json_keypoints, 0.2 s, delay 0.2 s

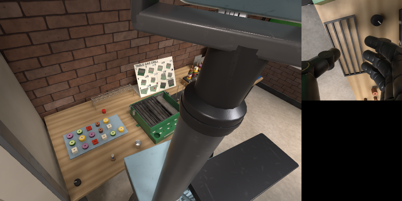R 492 -475 153, 0 1 -100, 99 -14 0, 45, tips 0 -35 176, 30 33 178, 0 33 178, -30 33 178. Base. Camera -126 310 947, 63 -37 -68, -43 -90 9
{"arm": {"points": [491.4, -475.6, 273.4, 459.8, -470.3, 153.3, 523.9, -479.3, 153.5], "thumb": [0.0, -34.9, 175.7], "index": [30.3, 32.6, 178.3], "middle": [0.0, 33.1, 178.0], "ring": [-30.3, 33.0, 177.9]}, "base": [0.0, 0.0, 0.000]}

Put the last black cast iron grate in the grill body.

{"arm": {"points": [475.3, -539.3, 237.5, 443.5, -543.2, 117.4, 508.3, -536.1, 117.7], "thumb": [0.0, -36.2, 176.0], "index": [30.3, 32.8, 178.5], "middle": [0.0, 32.9, 178.6], "ring": [-30.3, 33.2, 178.2]}}
